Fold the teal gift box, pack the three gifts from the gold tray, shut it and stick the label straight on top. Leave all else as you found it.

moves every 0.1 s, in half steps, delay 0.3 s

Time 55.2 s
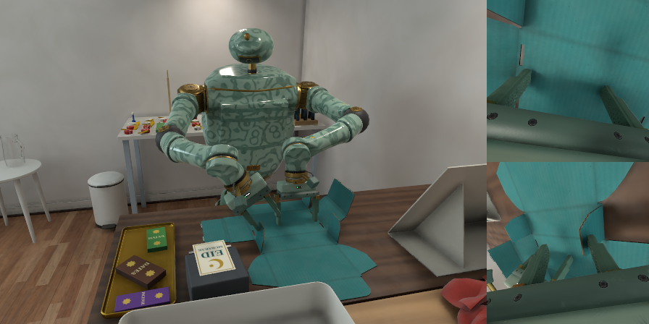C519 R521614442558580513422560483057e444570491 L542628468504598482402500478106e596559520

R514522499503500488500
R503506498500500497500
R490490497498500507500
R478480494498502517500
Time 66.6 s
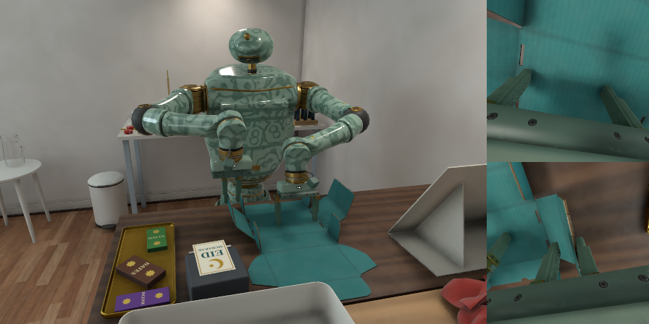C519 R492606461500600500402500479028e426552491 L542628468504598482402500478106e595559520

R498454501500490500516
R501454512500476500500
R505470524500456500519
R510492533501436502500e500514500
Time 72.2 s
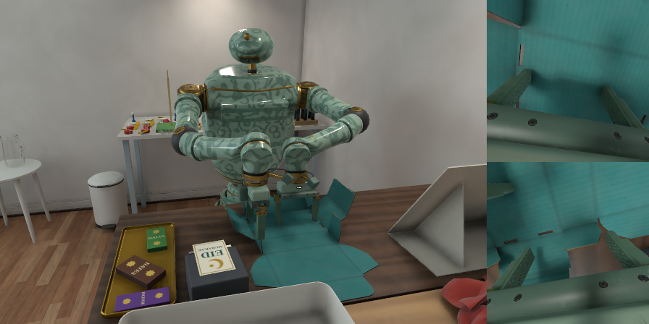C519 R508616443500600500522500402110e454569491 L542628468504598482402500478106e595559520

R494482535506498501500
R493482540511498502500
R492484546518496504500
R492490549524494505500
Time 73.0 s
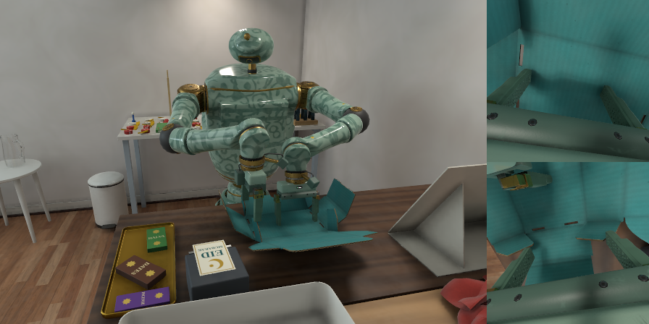C519 R505608457498600508528508404110e445565490 L542628468504598482402500478106e595559520

R495530534507494502500
R496534525500496500500
R496532515492498499500
R498530507489500498500
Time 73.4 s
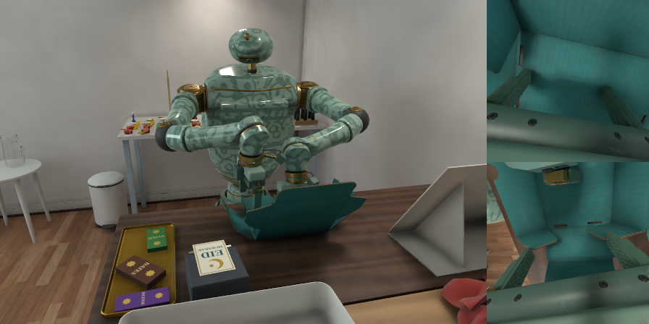C519 R504609467497599515533515407109e441566490 L542628468504598482402500478106e595559520

R498524501
R500524497503502500500
R504522489504504502500
R505520484506506501486e517514502
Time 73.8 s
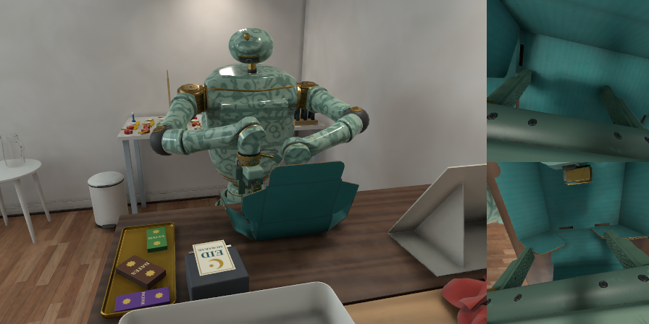C519 R504611470499600506534506406110e438569492 L542628468504598482402500478106e595559520

R506520481506506501500
R506524481502506503488 L500532503
R504526479500506503500
R506526481497504500487
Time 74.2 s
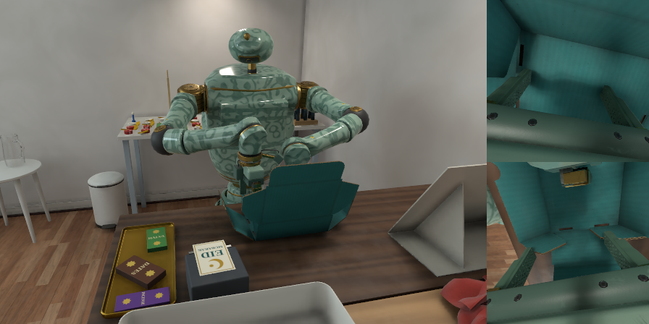C519 R505611469499600509532509406095e440569491 L542628468504598482402500478106e595559520

R502528479494504499500
R502526483493502500489
R501528484496502501500
hold
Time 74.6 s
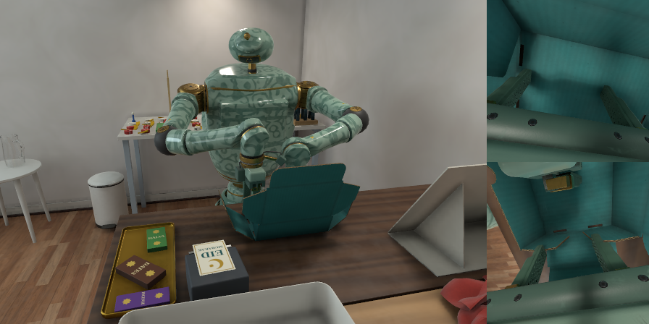C519 R506611466499600507528507404068e442569491 L542628468504598482402500478106e595559520

hold
R498526494
R498528494
hold
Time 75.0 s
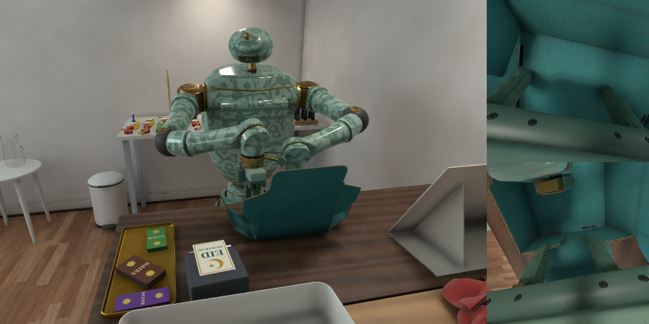C519 R506612464500600502528502404057e442570491 L542628468504598482402500478106e595559520

R498530494
R498532494
R499534496507500502500
R498536497512500503494
R498536497516498505500
R498534497519498506494
R496536495521498504500
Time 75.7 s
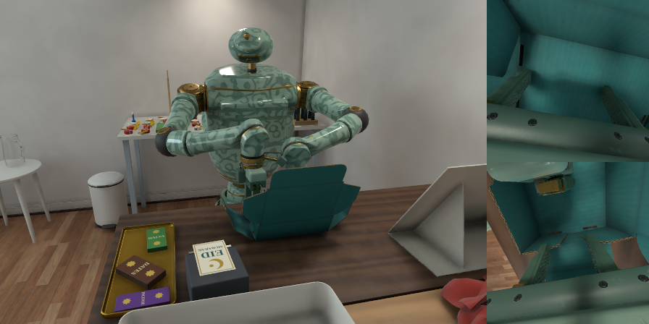C519 R506612465499600506528506404048e442570491 L542628468504598481402500478106e595559520

R498532497521496504494
R496532495514496505500
hold
hold
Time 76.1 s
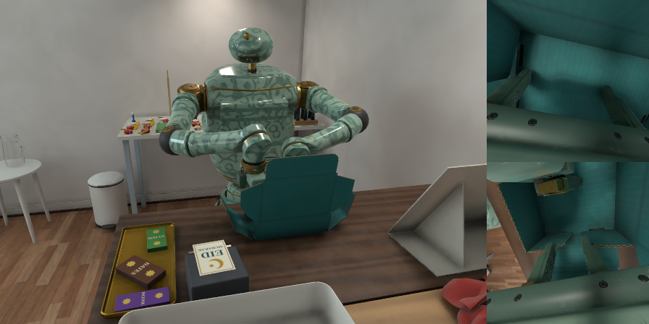C519 R506614465497598520530520407032e447568491 L542628468504598482402500478106e595559520

L498508507506500501485
L498480511506498501467
R496526495 L496440515506498501500
L500408513505498504469
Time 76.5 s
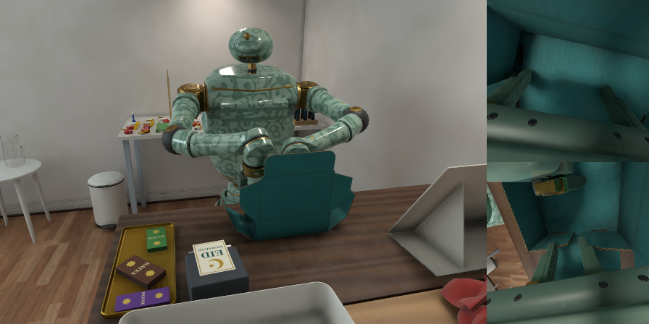C519 R506614465496597522530522407032e448568491 L542628468504598483403500477107e595559520

L513400510507500512500
L530404507510502520488
L554420509509502526500
L576440511509502526489
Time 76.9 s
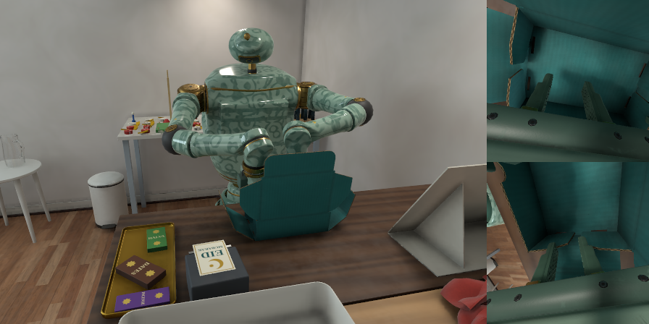C519 R507614465496597522530523407032e448568491 L542611472500599486403496476046e600549521

L595462516508502524500
L606480518504502519500
L609502518490502513500
L610518513475502506500
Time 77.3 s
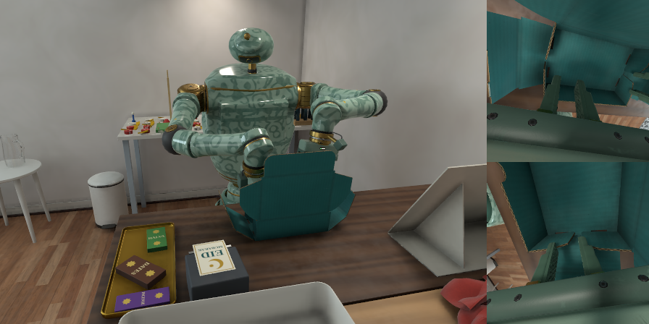C519 R507614465496597522530523407032e448568491 L557597475481598491405480477023e617545532

L606530508462500499500
L600538503454500495500
L590546503454502495500
L577556502460504497500
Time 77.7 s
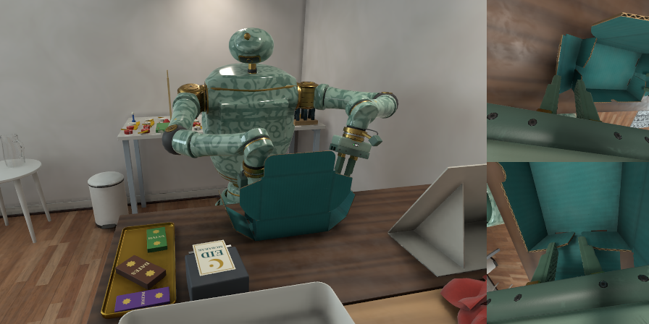C519 R507614465496597522530523407032e448568491 L581599479476594474406471482023e634552552

L547574500475506506500
L515586496488506514500
L483572490497504510500
L458546487
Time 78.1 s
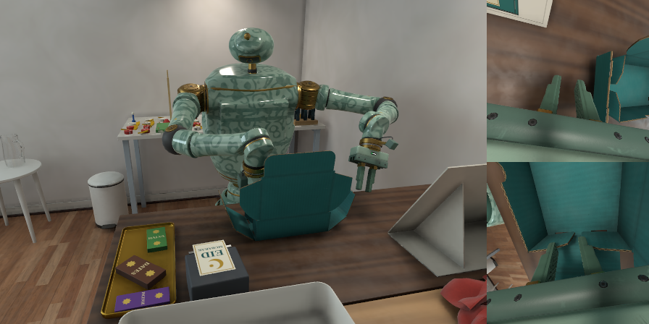C519 R507614465495597522530522407032e448568491 L596611481476583449405469494023e641559572

L449526486500498497500
L453512488501496494503
L460494487504494489500
L464478489505490484500
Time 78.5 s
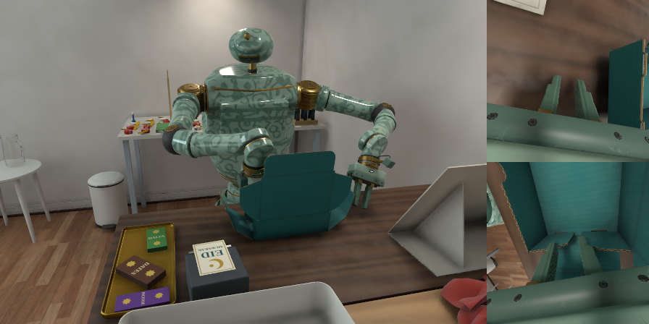C519 R507614465496597522530523407032e448568491 L590621479473581448406466496023e639565569

L463466490506488478500
L460460490506486475500
L459456488506486475500e466470428
L459452488505486476500
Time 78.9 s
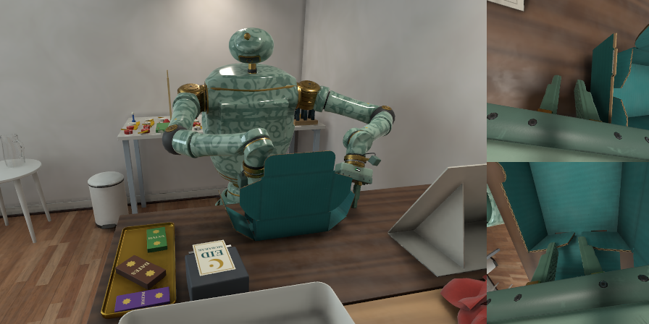C519 R507614465495597522530523407032e448568491 L582617477485585450403477489024e635565559

R495528496508498504500 L457454490506488478500
R495532496515496504493 L453460488506490481517
R496532495512496503500 L446476485504494489500
L442494483502498496517
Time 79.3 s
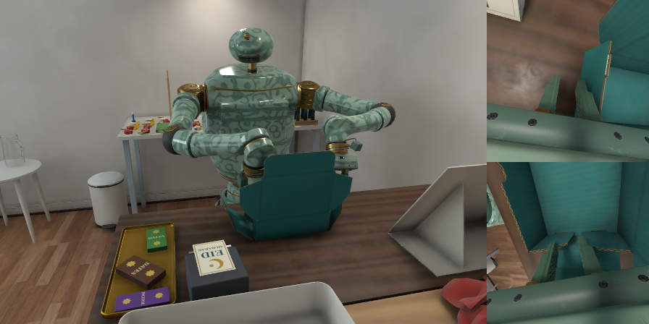C519 R507614465495597525531525408032e449567491 L573607475505588452403494478025e627558544

L452522486
L462546489
R495524496498500501500 L474556489
L484554492500500500493
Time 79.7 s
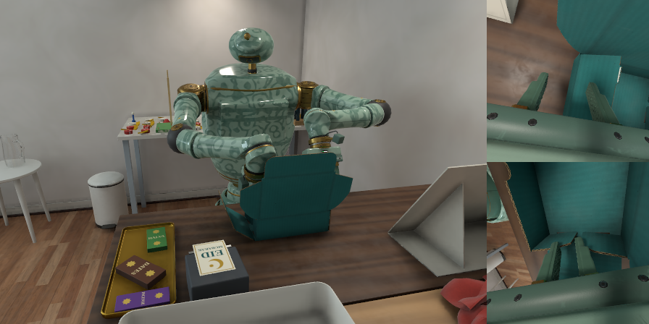C519 R507615465493595530532531410023e452567490 L562605473511588454403500476059e618556534

L493550490
L497546490497500500489
L504542489493500498500
L507540490490500497500
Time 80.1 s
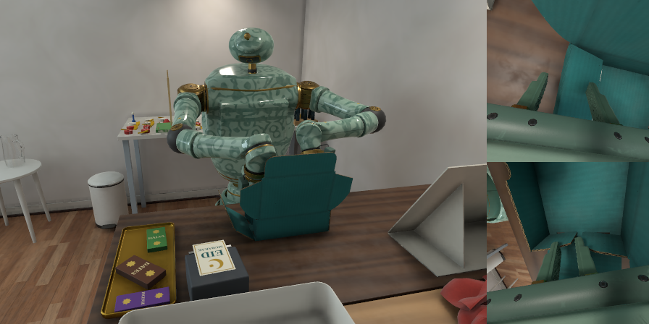C519 R507615465493595530532531410023e452567490 L558616471512588454403500475059e614562532

L513536488488500497500
L513528488488500497500
L508514491490500497500
L505506496496500498460
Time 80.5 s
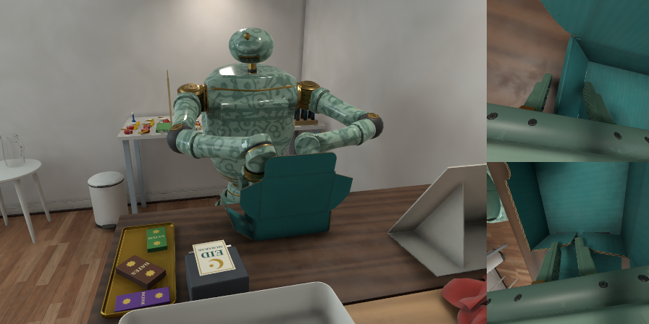C519 R507615465493595530532531410023e452567490 L559624469513584448403500475048e614568533

L506506498499500498460
L509506496499500498479
hold
hold
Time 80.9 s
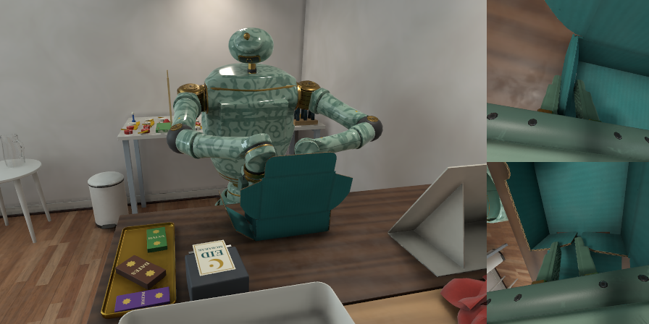C519 R506615465493595530532530410023e452567490 L560625469514582445403500476012e614570534

L499504496
hold
hold
hold
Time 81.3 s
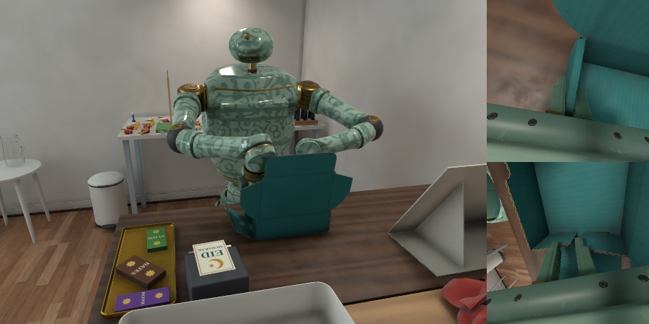C519 R506615465493595530532530410023e452567490 L561625469514582444403500476009e614570535

hold
hold
hold
L498504494500500500508
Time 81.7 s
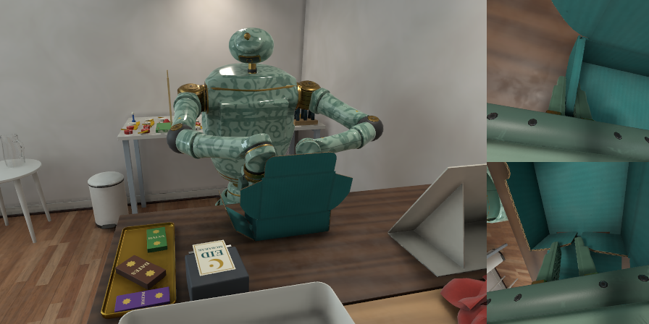C519 R506615465493595530532530410023e452567490 L561625469514582444403500476008e614570535

L499512496
L499522496500500500508
L502534496
L502540496501500502508
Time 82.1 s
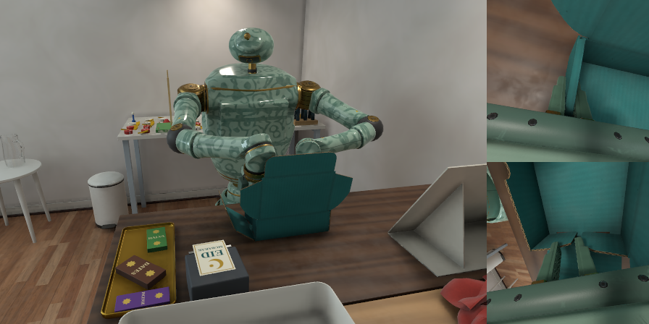C519 R506615465493595530532530410023e452567490 L561625469514582444403500476009e614570535

L502538496
hold
L502530493496500498500
L502532493
